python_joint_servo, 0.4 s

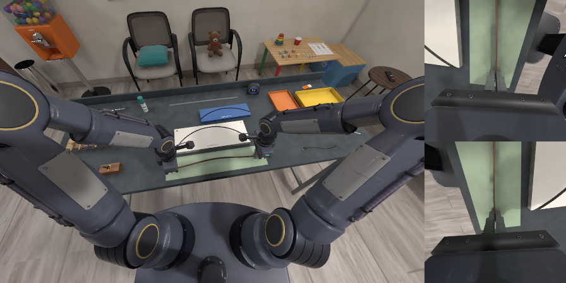R joints 12 27 18 121 -43 44 -58, 380 -200 19, 0 0 -100, 99 11 0, 3. L joints -8 23 4 132 -38 36 -31, 319 159 19, 0 0 -100, -97 -23 0, 3. Torso joints 507. Camera 43 -1 648, 55 0 -84, 0 -100 0
right.servo_j([0.218, 0.476, 0.323, 2.107, -0.754, 0.763, -1.004])
right.gripper.move(0.003)
left.servo_j([-0.146, 0.400, 0.071, 2.306, -0.666, 0.621, -0.545])
left.gripper.move(0.003)
torso.move(0.507)

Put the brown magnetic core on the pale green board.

right.servo_j([0.217, 0.483, 0.316, 2.113, -0.769, 0.748, -0.999])
right.gripper.move(0.000)
left.servo_j([-0.147, 0.411, 0.065, 2.312, -0.678, 0.607, -0.537])
left.gripper.move(0.000)
